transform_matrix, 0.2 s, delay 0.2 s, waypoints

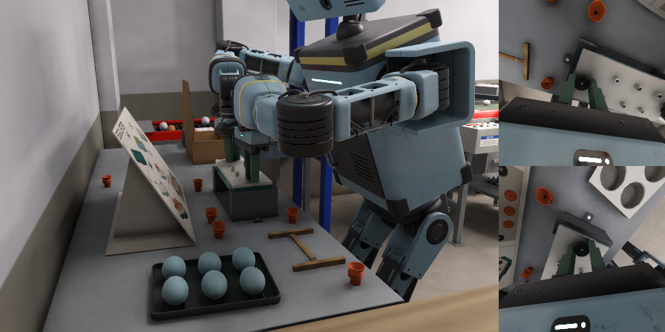R 370 -157 109, 1 0 -100, -78 -62 -1, 25. L 370 47 109, -1 0 -100, 12 -99 0, 25. Base. Camera 643 988 404, -26 -93 -27, -96 28 -2
right matrix: 0.620 -0.784 0.006 0.370 -0.784 -0.620 0.004 -0.157 0.001 -0.007 -1.000 0.109; gripper: 0.025
left matrix: 0.992 0.124 -0.011 0.370 0.124 -0.992 -0.002 0.047 -0.011 0.001 -1.000 0.109; gripper: 0.025
base: 0.000 0.000 0.000

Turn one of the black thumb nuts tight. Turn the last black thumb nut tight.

right matrix: -0.204 -0.979 0.003 0.369 -0.979 0.204 0.005 -0.158 -0.005 -0.002 -1.000 0.109; gripper: 0.000
left matrix: 0.733 -0.680 -0.002 0.370 -0.680 -0.733 -0.009 0.045 0.005 0.008 -1.000 0.109; gripper: 0.000
base: 0.000 0.001 -0.001
